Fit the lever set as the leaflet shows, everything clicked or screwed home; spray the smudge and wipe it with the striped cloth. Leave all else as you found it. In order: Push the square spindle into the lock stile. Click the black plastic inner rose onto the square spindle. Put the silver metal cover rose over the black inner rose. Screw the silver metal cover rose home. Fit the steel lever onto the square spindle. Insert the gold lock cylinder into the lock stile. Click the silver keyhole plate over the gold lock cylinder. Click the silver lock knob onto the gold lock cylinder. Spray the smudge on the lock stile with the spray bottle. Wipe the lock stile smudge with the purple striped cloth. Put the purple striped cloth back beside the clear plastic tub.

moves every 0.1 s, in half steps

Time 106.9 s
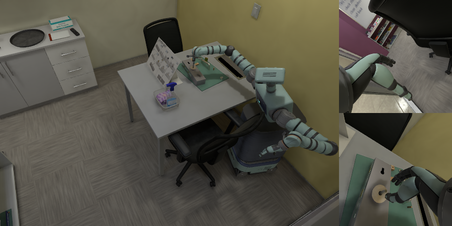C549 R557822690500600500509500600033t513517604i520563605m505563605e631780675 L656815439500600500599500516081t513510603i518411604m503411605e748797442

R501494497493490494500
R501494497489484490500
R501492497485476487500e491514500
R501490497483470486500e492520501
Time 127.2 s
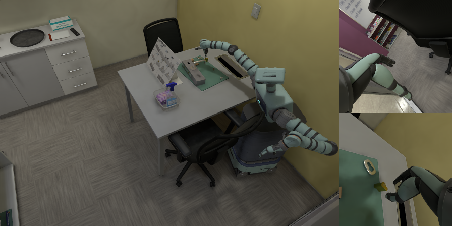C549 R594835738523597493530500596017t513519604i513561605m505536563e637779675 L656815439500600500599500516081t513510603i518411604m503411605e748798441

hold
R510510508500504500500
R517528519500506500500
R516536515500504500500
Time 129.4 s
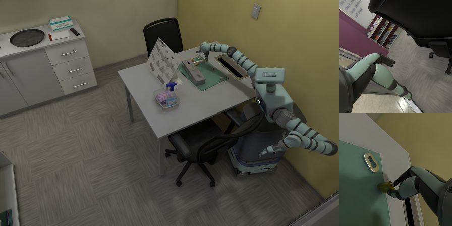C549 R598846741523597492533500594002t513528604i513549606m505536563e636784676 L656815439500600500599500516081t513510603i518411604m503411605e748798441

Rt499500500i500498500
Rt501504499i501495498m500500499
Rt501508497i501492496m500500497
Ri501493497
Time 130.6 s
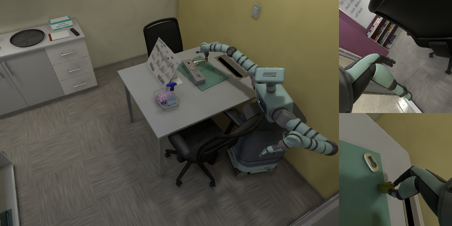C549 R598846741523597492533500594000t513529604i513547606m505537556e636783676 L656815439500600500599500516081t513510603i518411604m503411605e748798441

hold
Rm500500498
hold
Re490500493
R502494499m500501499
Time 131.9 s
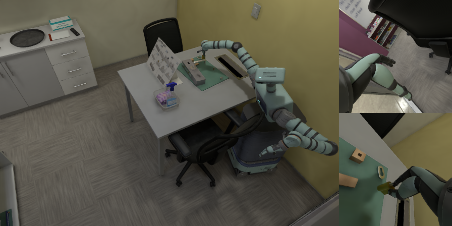C549 R587834735525597503487500599001t513529604i513547606m505538553e646774679 L656815439500600500599500516081t513510603i518411604m503411605e748797441

R464478475499446503500e532506523
R464480475501448502500
R462480475501448502500
R463480473498448501500
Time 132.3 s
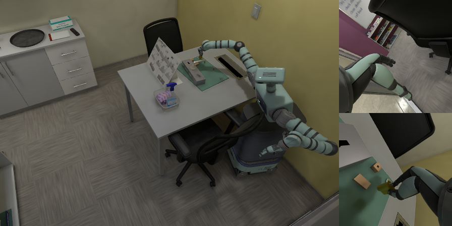C549 R578830730521597513448500586001t513529604i513547606m505538553e652774683 L656815439500600500599500516081t513510603i518411604m503411605e748798441

R464482475498448501500
R464484475501446502500t502508498
R465484476501446502500
R465484476498448501500
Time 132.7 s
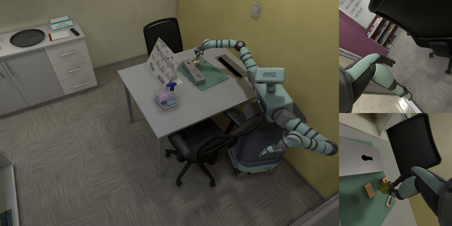C549 R570828726515597519421500562001t513529604i513547606m505538553e653774683 L656815439500600500599500516081t513510603i518411604m503411605e748797441

R465486476498448501500
R466488478500448500500
R466488478500448500500
R466488478501446502500
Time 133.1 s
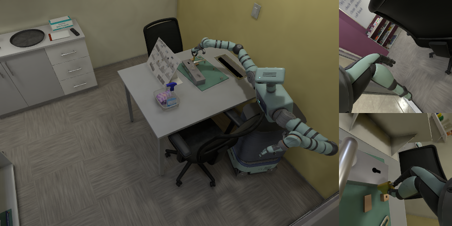C549 R561826721507597523403501526001t514529604i513547606m505538553e651786687 L656815439500600500599500516081t513510603i518411604m503411605e748798441

R466490478501446502500
R466490478500448500500
R466492478500452500500
R471496480500456500500
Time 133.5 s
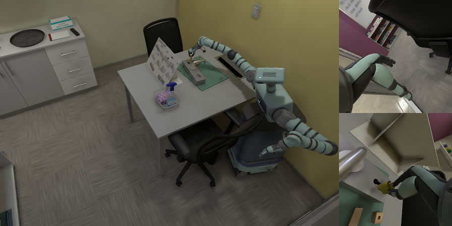C549 R551824716496597523402500482001t514529604i513547606m505538553e641798685 L656815439500600500599500516081t513510603i518411604m503411605e748798441

R480502485501468502500
R486508489501478502500
R495506494
R501500497
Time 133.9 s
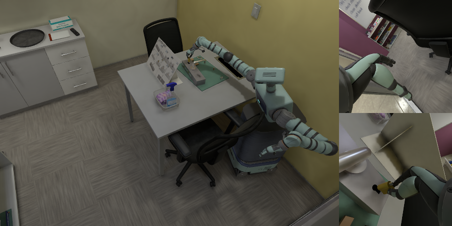C549 R547826713491597522407500464001t514529604i513547606m505538553e634801681 L656815439500600500599500516081t513510603i518411604m503411605e748798441

R504496498500500500500
hold
hold
hold
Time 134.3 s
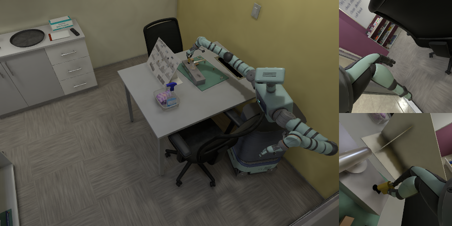C549 R547826713491597522407500464001t514529604i513547606m505538553e634801681 L656815439500600500599500516081t513510603i518411604m503411605e748798441

hold
R505504502492496501500
R506514504486494502500
R505516502487496501500
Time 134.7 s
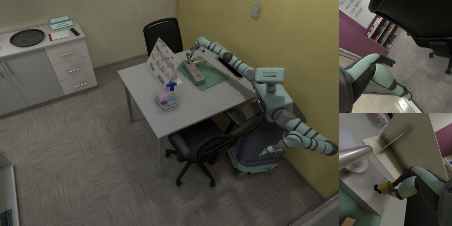C549 R548828714490598517407497462001t514529604i513547606m505538553e632801679 L656815439500600500599500516081t513510603i518411604m503411605e748798441

R504514498491498500500
R504510498
R504506498
hold
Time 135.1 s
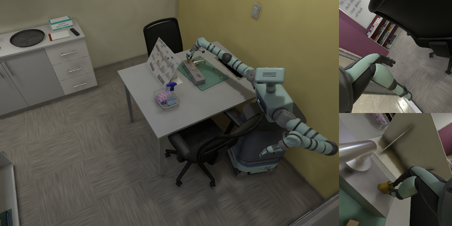C549 R548832714490599512408495461001t514529604i513547606m505538553e630802678 L656815439500600500599500516081t513510603i518411604m503411605e748798441

hold
hold
R504508498
R504520498t500508498
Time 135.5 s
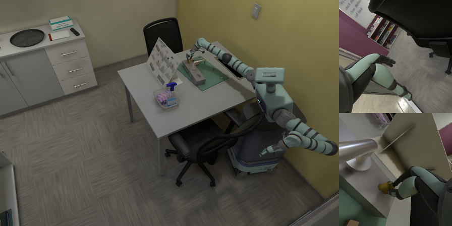C549 R548833714490599512408496461001t514529604i513547606m505538553e631803679 L656815439500600500599500516081t513510603i518411604m503411605e748798441

R504520498
R504516498
R504512498
R504506498
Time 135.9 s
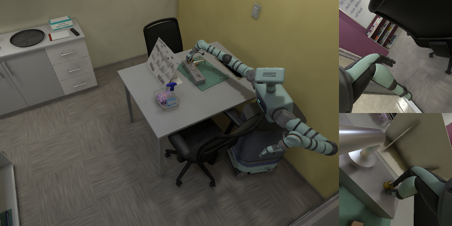C549 R548838714490599512408496461001t513529604i513547606m505538553e632805679 L656815439500600500599500516081t513510603i518411604m503411605e748798441

R504500498
hold
hold
Rt500504499i501495499
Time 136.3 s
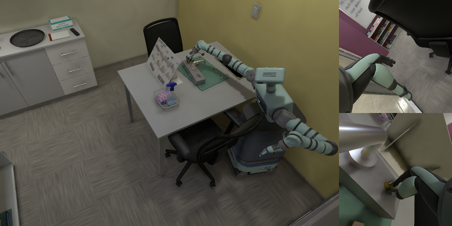C549 R548838714490599512408496461001t513529604i513547606m505538553e632806679 L656815439500600500599500516081t513510603i518411604m503411605e748798441

Rt500499500i500499500
Ri500501500
Rt500498500i500501499
Rt500498500i500502499
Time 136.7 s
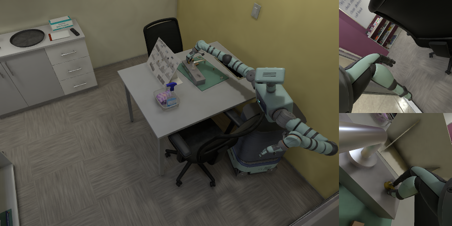C549 R548838714490599512408496461003t513528605i513549606m505538553e632806679 L656815439500600500599500516081t513510603i518411604m503411605e748798441

Rt500497500i499503500
Rt500495500i499504500
hold
R502490499
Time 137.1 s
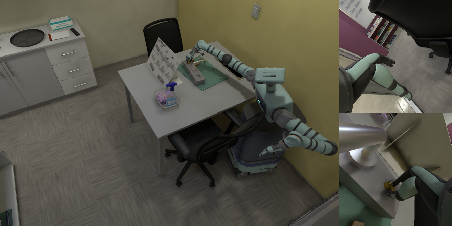C549 R548838714490599512408496461008t513525604i513552606m505538553e632806679 L656815439500600500599500516081t513510603i518411604m503411605e748798441

R501464497t500494500i500507500m500498503
R498438495t500489500i500512500m500498504
R487424495498506501500t500484500i500517500m500499507
R477426493498510501500t500482500i500518500
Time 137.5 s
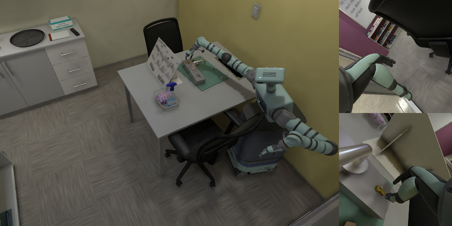C549 R546827713490599511407495463023t513514605i513563606m505536557e627798676 L656815439500600500599500516081t513510603i518411604m503411605e748798441

R485448491t500482500i500517500m500501505e447418441
R497476493t500489500e472450462
R503492497502502499500
Rm500500501
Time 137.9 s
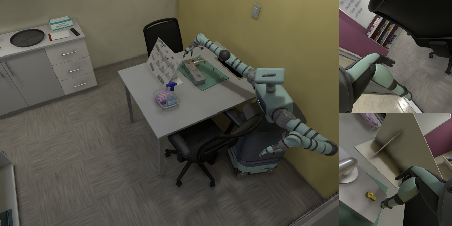C549 R544821712491599512406495466048t513498605i513580606m505537562e620787667 L656815439500600500599500516081t513510603i518411604m503411605e748798442

R504496498500500500500
hold
R509498509498508501500e520538528
R523500516497516499500e558570564
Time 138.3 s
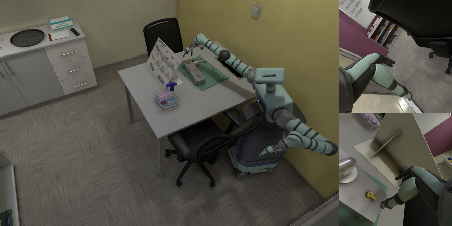C549 R544821713491599512405495468048t513498605i513580606m505537562e622790670 L656815439500600500599500516081t513510603i518411604m503411605e748798442

R536502517496520500500e569558570
R545502521493526499500
R548500529493532499500
R549502530493534499500
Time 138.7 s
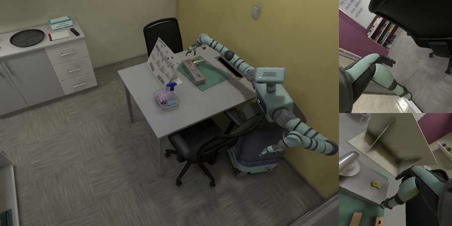C549 R552822718494599510401496485048t513498605i513580606m505537562e638798683 L656815439500600500599500516081t513510603i518411604m503411605e748797441

R550504532493534499500
R551510539493534499500
R553518544495534498500
R557528553495534498500
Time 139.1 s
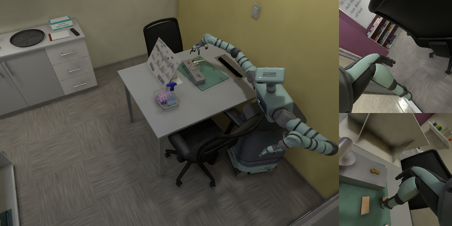C549 R563824727497600506401496515048t513498605i513580606m505537562e651793688 L656815439500600500599500516081t513510603i518411604m503411605e748797441

R561538562495532498500
R561546567495532498500
R560550569495532498500
R554548561497526497500
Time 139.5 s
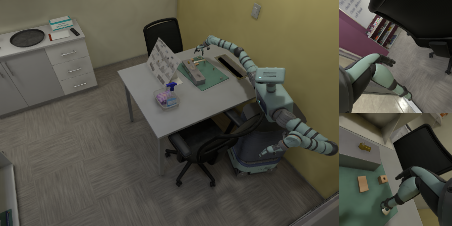C549 R576835741499600501408499539048t513498605i513580606m505537562e657795691 L656815439500600500599500516081t513510603i518411604m503411605e748797441

R544542548499520498500
R534536535499512498500
R522532523
R512522512
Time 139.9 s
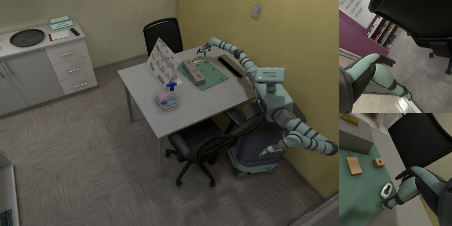C549 R583844750500600500412500547048t513498605i513580606m505537562e658800691 L656815439500600500599500516081t513510603i518411604m503411605e748797441

hold
hold
hold
hold
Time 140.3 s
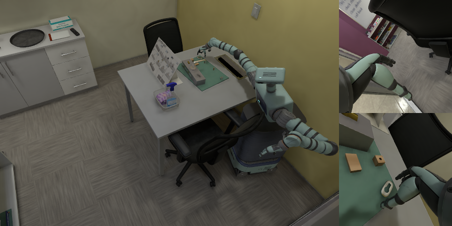C549 R584845751500600500412500547048t513498605i513580606m505537562e658801691 L656815439500600500599500516081t513510603i518411604m503411605e748797441

hold
R495510504500502500500
R489522509500504500500
R486526508501504502500
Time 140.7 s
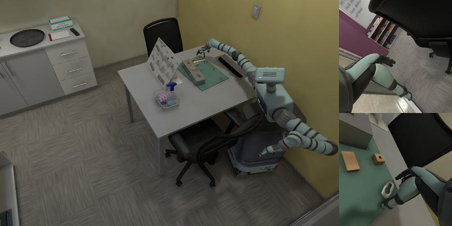C549 R582848752500600500413500549048t513498605i513580606m505537562e654804690 L656815439500600500599500516081t513510603i518411604m503411605e748797441

R492524506
R497518503500502500500
R502512499
R503506497
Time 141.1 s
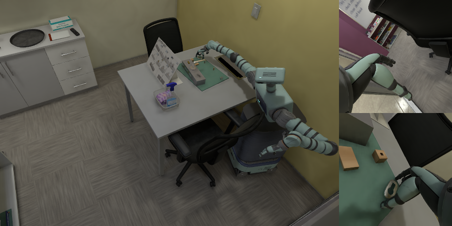C549 R581853753500600500413500550048t513498605i513580606m505537562e651807689 L656815439500600500599500516081t513510603i518411604m503411605e748797441

hold
R502496499
Rt500502500i500499500
Rt500508500i500494500
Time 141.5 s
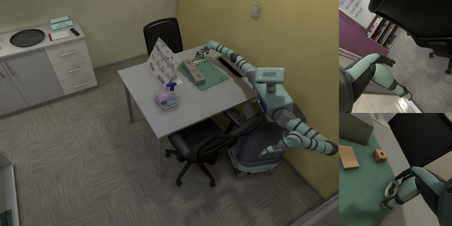C549 R581854753500600500413500550047t513499605i513580606m505537562e651808689 L656815439500600500599500516081t513510603i518411604m503411605e748797441

Rt500511500i500490500
Rt500511500i500491500
Rt500510500i500491500
Rt500500499i500501500
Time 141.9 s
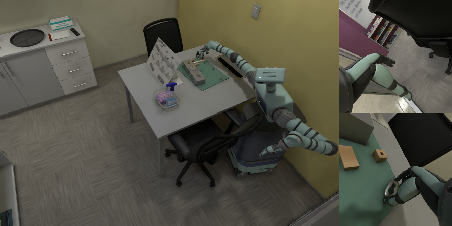C549 R581853753500600500413500550032t513509605i513571606m505537562e651808689 L656815439500600500599500516081t513510603i518411604m503411605e748797441

Rt500503500i500497500m500500498
Ri500496500m500500497
Rt500505500i500494499
Rm500500497
Rt501506499i501494499m500500497
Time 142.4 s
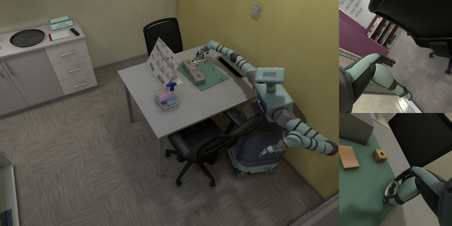C549 R581853753500600500413500550032t513509605i512570606m505537559e651808689 L656815439500600500599500516081t513510603i518411604m503411605e748797441

Rt500508500i501493500
Rm500500497
R501492497t500508500
R499472492500504500500
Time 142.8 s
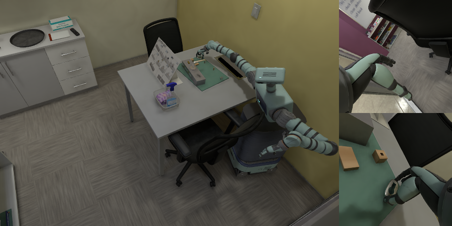C549 R580853753500600500414500550031t513510605i513570605m505537555e651807689 L656815439500600500599500516081t513510603i518411604m503411605e748797441

R492452482500508500500
R476442462500518500500e519446507
R463444442500528500500e513432499
R455450430500530500500e498436490
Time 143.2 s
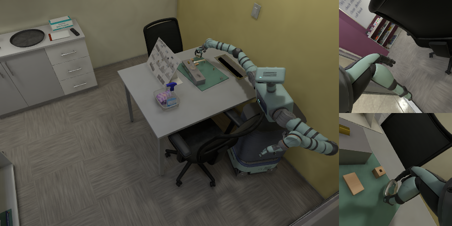C549 R574841743501600500423500563031t513510605i513570606m505537555e654796690 L656815439500600500599500516081t513510603i518411604m503411605e748797441

R454452429498532501500e486462489
R455454430498534501500
R454454433501534502500
R453458431499534503500
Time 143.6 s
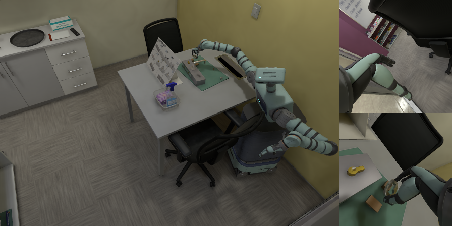C549 R563832728500600500441500581031t513510605i513570606m505537555e649792688 L656815439500600500599500516081t513510603i518411604m503411605e748797441

R453458431498532501500
R456464437500530500500
R464474446500526500500
R476490462500516500500
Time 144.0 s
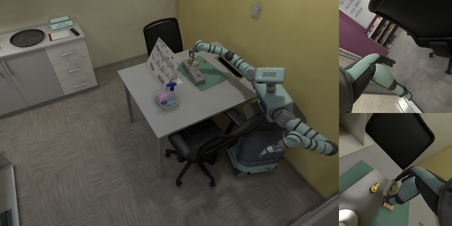C549 R554827716500600500459500591031t513510605i513570606m505537555e637798682 L656815439500600500599500516081t513510603i518411604m503411605e748797441

R487502477501510502500
R495504489
hold
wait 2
R504496500
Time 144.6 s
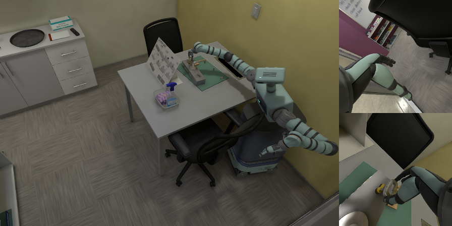C549 R552827713500600500463499593031t513510605i513570606m505537555e634799681 L656815439500600500599500516081t513510603i518411604m503411605e748797441

hold
hold
hold
R497504497
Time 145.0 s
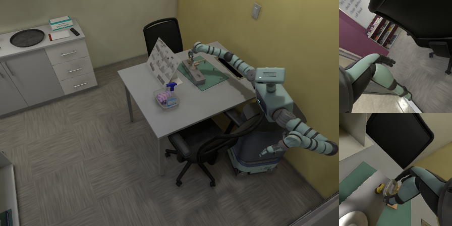C549 R552828713500600500463499593031t513510605i513570606m505537555e634799681 L656815439500600500599500516081t513510603i518411604m503411605e748797441

R489512496
R488514497499500498500
R489514496
R494514496
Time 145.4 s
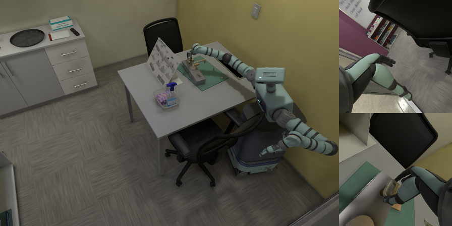C549 R549831712501600500463500593031t513510605i513570606m505537555e631802679 L656815439500600500599500516081t513510603i518411604m503411605e748797441

R497514497
R500514500
R503514501
R503512501
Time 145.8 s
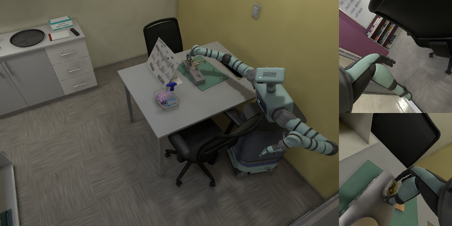C549 R548836712501600500463500593031t513510605i513570606m505537555e630803678 L656815439500600500599500516081t513510603i518411604m503411605e748797441

R502508499
hold
hold
hold
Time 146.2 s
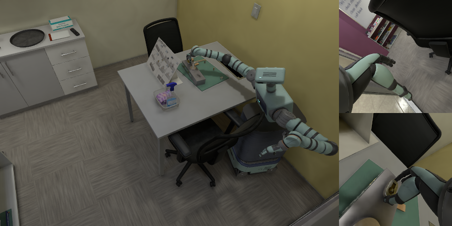C549 R548837712500600500463500593031t513510605i513570606m505537555e631804678 L656815439500600500599500516081t513510603i518411604m503411605e748797441

R503502501500504500500
R503506501500506500500t501507499m500501499
R504504498500504500500
hold
